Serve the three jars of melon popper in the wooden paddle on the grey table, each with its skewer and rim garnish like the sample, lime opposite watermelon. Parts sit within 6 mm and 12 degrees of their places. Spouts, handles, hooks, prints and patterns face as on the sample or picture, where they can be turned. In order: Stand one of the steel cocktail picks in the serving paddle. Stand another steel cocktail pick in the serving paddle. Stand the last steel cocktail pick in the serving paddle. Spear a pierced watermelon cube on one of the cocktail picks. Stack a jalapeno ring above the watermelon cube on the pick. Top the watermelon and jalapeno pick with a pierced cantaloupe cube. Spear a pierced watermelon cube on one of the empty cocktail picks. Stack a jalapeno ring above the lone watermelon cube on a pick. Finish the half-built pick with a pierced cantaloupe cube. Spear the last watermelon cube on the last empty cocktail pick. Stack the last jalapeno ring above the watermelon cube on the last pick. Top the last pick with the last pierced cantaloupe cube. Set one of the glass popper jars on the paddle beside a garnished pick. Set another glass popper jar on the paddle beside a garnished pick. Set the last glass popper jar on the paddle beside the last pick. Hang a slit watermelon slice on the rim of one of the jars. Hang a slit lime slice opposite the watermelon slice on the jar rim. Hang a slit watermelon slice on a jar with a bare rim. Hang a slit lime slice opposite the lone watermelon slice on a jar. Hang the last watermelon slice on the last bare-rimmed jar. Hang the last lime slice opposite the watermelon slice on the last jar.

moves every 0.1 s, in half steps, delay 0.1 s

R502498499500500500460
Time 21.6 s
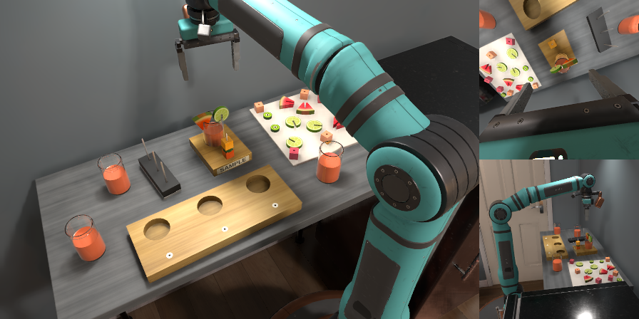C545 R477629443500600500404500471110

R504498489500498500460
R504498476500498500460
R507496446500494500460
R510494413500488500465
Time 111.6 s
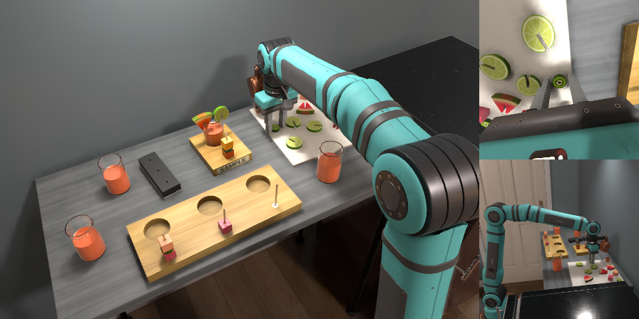C545 R517688461500600500412500452034

hold
hold
R502488499
R504472498
R504444498
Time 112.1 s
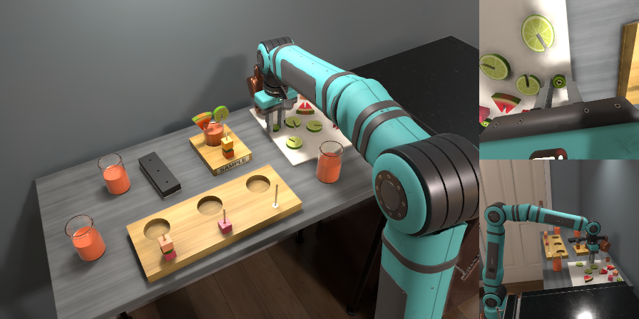C545 R517688461500600500412500452025

R504414498
R499400494
R495402485
R485416459
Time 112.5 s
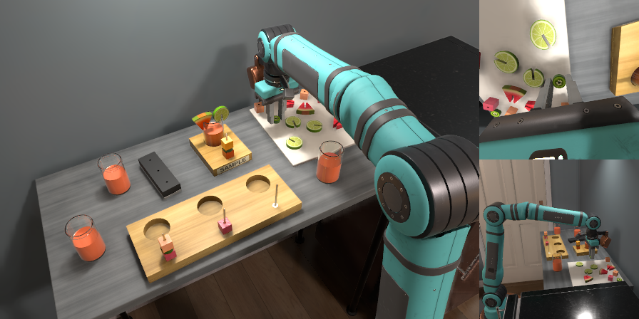C545 R517678461500600500412500452025

R469430422
R456444384
R444452354
R437462339
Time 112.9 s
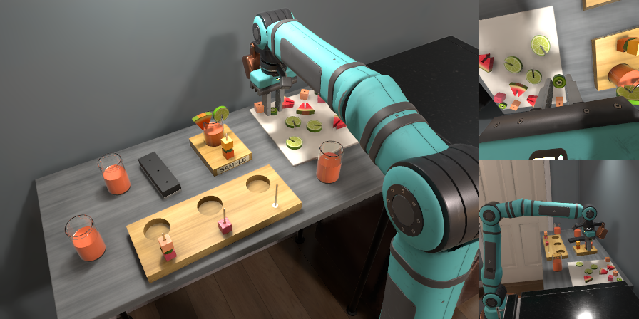C545 R513667453500600500412500452025

R434468332
R434472328
R433474326
R435476325
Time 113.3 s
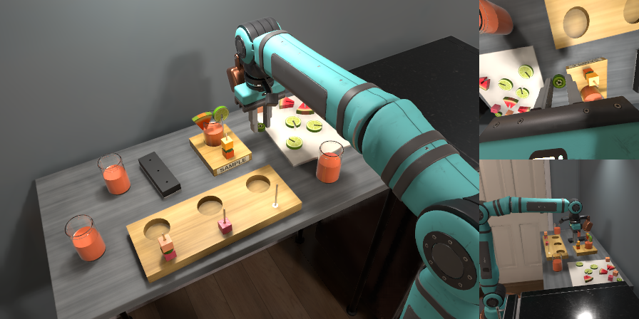C545 R504661429500600501412500452025

R433476326
R433476326
R434474328
R439476339
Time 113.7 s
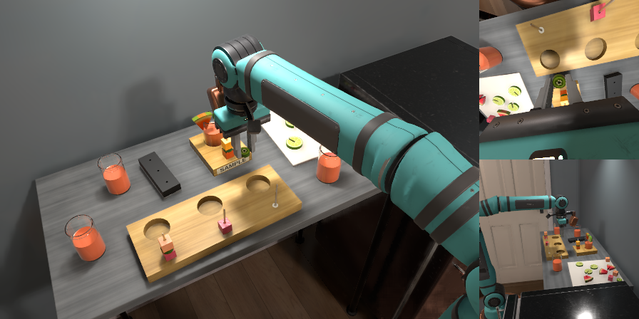C545 R494658403500600501412501452025

R445478356
R456484384
R467488412
R479492441
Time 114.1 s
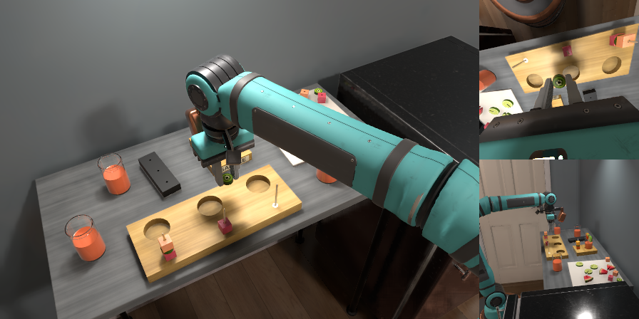C545 R485655380500600501412501452025

hold
hold
hold
hold
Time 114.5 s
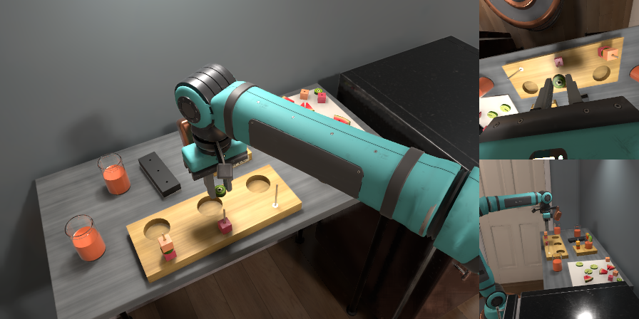C545 R483654373500600500412500452025

hold
R504506489
R509516482500502500500
R510532480
R511544481
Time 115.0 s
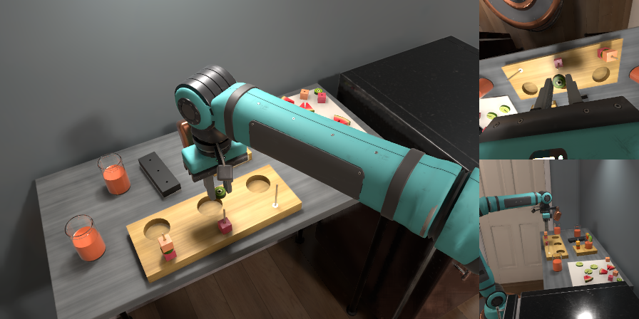C545 R483655372500600500412500452025

R507546488
R506542493
R503534496
R501528497
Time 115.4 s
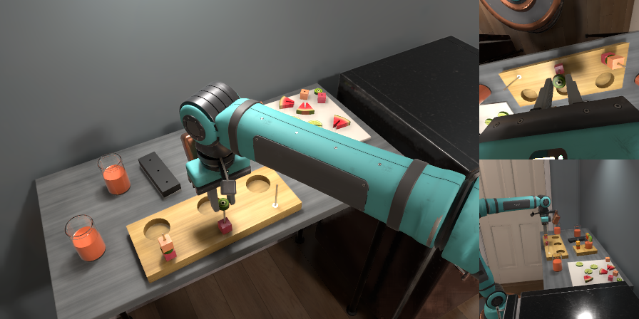C545 R484662370500600500412500452025

R501518497
hold
R502504499500500500497
hold
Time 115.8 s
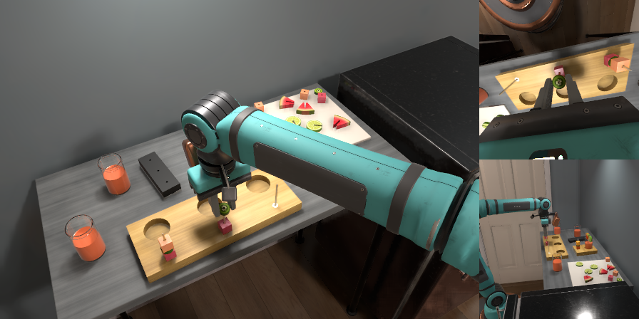C545 R484665370500600500412500452025

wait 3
R499502498
hold
hold
R502486499
R502470499
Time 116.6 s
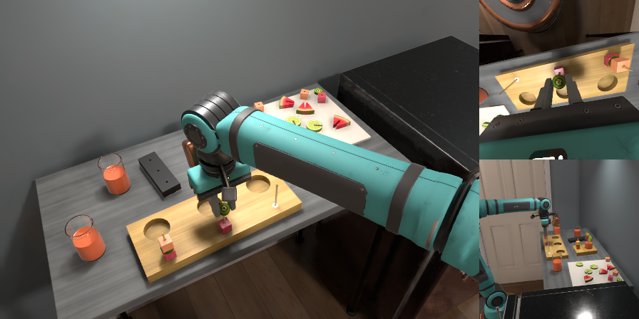C545 R484665370500600500412500452025

R498450505
R494438512
R493442517
R491454518
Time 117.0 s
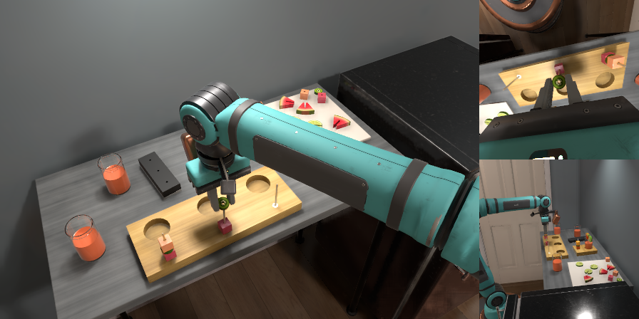C545 R484660371500600500412500452025

R494472512
hold
hold
hold
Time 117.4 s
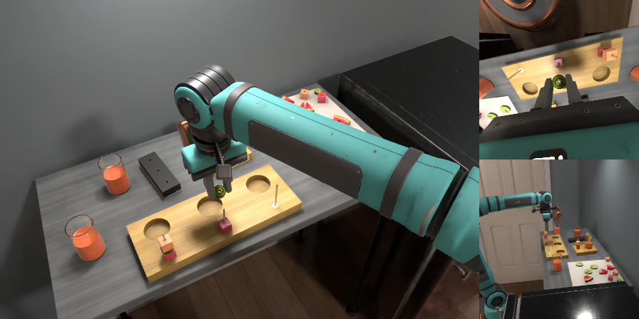C545 R482654373500600500412500452025

R502496499
hold
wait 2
R506500513
R515504531
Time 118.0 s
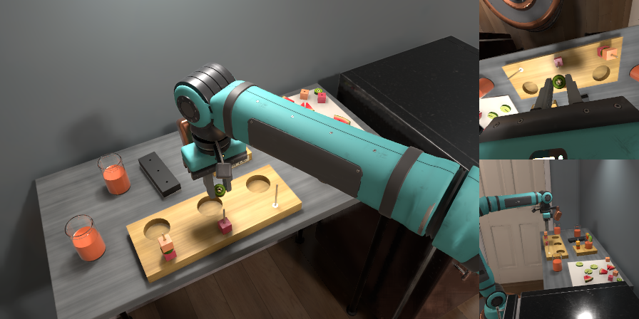C545 R483654373500600500412500452025

R527508560
R536514585
R542518602501500502500
R546520611
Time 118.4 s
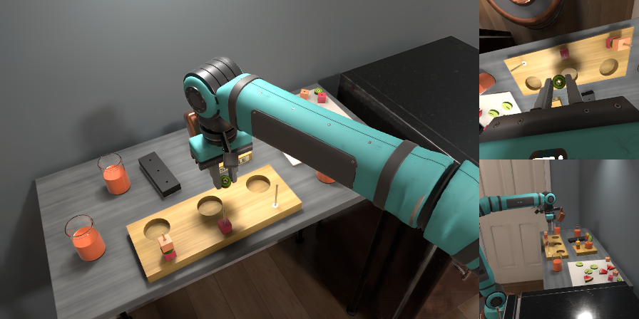C545 R486655382500600500412500452025

R548520615
R550520616
R550520616
R550520618
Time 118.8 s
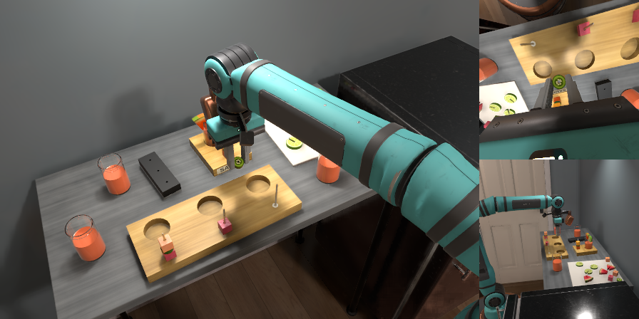C545 R492659400499600499412499452025

R549520616
R550520618
R549520616502498499500
R550520616
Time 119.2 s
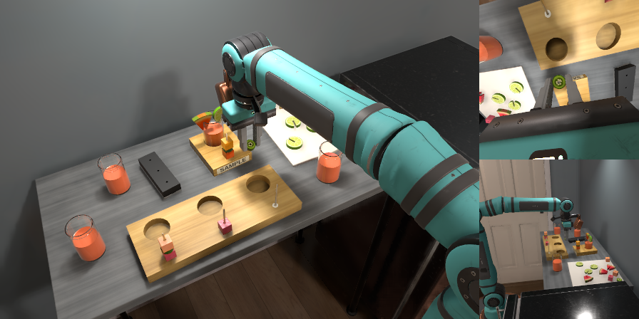C545 R499662417499600499412499452025

R550522616
R550522616
R549524616
R548528615
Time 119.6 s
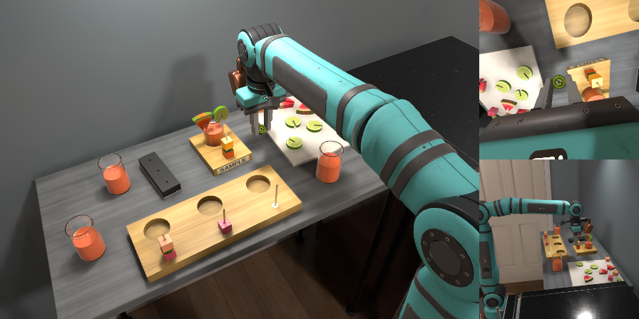C545 R506666435499600500412499452025

R547534613
R544542607
R541554596
R534562581
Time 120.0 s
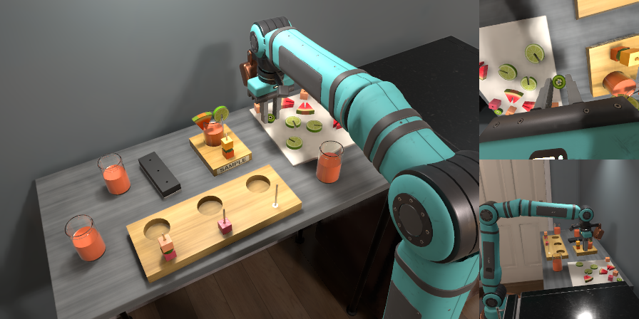C545 R513671452499600500412499452025

R524558555
R515550533
R509532514
hold
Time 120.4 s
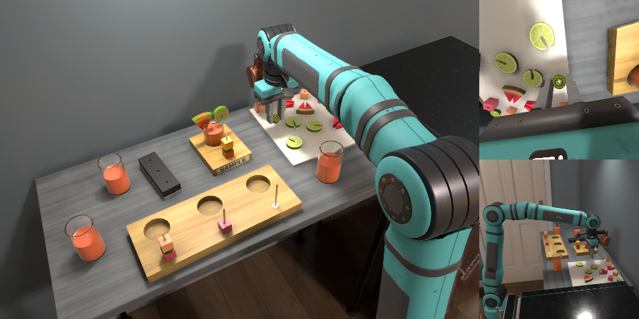C545 R517680461499600500412499452025

hold
hold
hold
R499512498
R499524498
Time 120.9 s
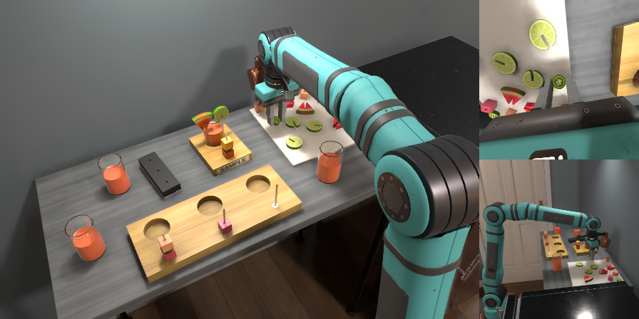C545 R517682461499600500412499452025

R499534498
R501534497
R501524497
hold
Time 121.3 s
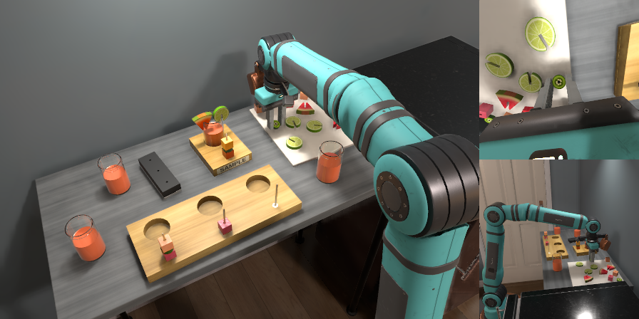C545 R517686461499600500412499452025

hold
hold
R502500499500500500511
hold
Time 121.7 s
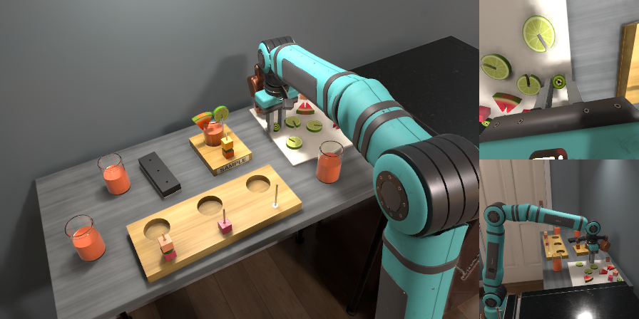C545 R517687461499600500412500452025

hold
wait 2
R499498498
R497498499499500498500
hold
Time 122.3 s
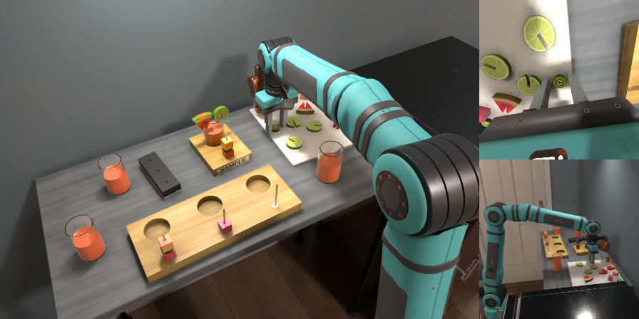C545 R517688461499600500412500452036

hold
R499498498
hold
hold
R499498498502500499487
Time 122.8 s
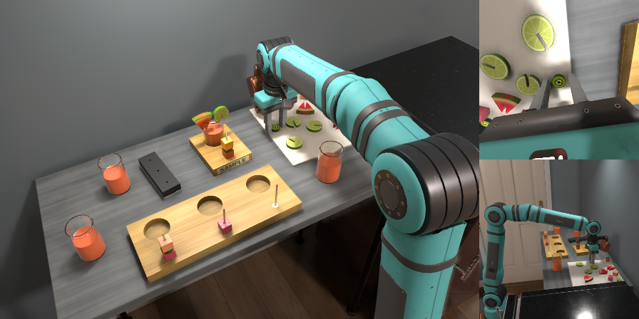C545 R517688462500600500412500452036

hold
hold
R501498497500500500500
R502488499
R502472499500500500497
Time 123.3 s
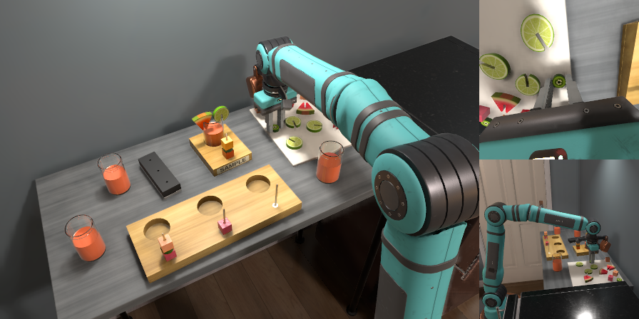C545 R516688462501600500412501452025

R502444499
R502414499
R499398494
R497400484
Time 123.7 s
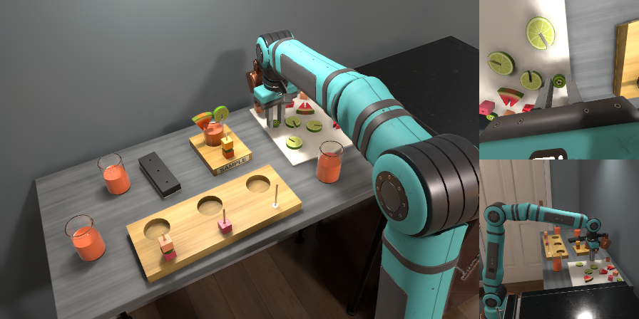C545 R517682462501600500412501452025

R485414459
R469430422
R454444385
R444452354
